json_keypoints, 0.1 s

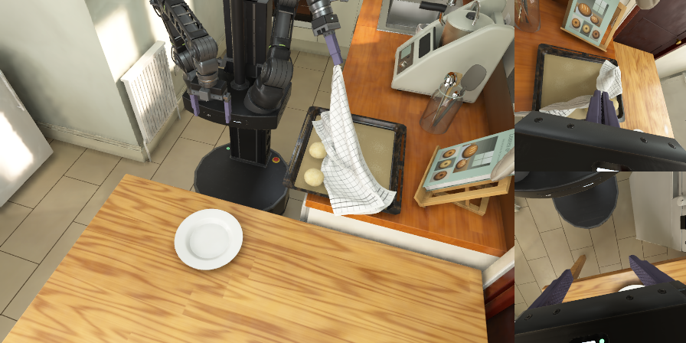R 387 51 279, 0 0 -100, 0 100 0, 110. L 201 439 465, 44 52 -73, 90 -27 34, 2. Camera 1251 499 1112, -61 -20 -77, -31 95 0
{"right": {"points": [387.1, 51.4, 399.5, 387.0, -13.8, 279.6, 386.9, 116.2, 279.4]}, "left": {"points": [148.6, 376.9, 553.1, 211.0, 436.5, 468.9, 191.3, 442.5, 461.4]}}

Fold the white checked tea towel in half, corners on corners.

{"right": {"points": [387.1, 51.1, 399.4, 387.0, -13.9, 279.4, 387.0, 116.1, 279.4]}, "left": {"points": [160.8, 334.2, 570.8, 236.1, 394.7, 498.6, 215.7, 403.3, 488.6]}}
